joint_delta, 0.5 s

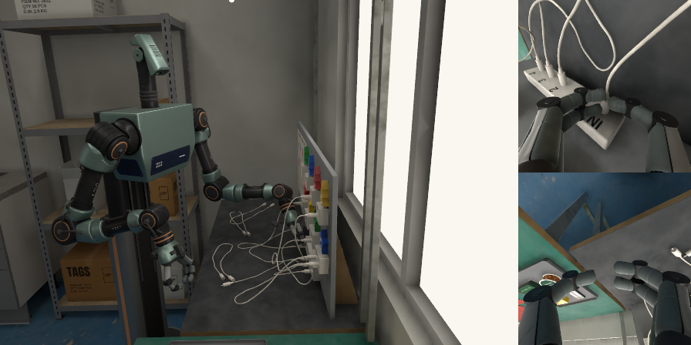R joints -30 13 138 8 -85 -80, 334 -262 93, 38 0 -93, 0 100 0, 22, tips 0 -20 130, 12 19 130, -12 19 131. L joints 5 10 92 35 -69 -63, 557 198 49, 47 -41 -78, -34 74 -59, 4, tips 0 13 131, 12 -6 131, -12 -10 132. Torso joints 762. Base. Camera 993 -1097 740, -41 87 -27, 91 41 -3

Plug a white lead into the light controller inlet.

R501500499500500500501t500500500i500500500m500500500 L501500499501499500519t500508499i500487500m500491499 B500500500
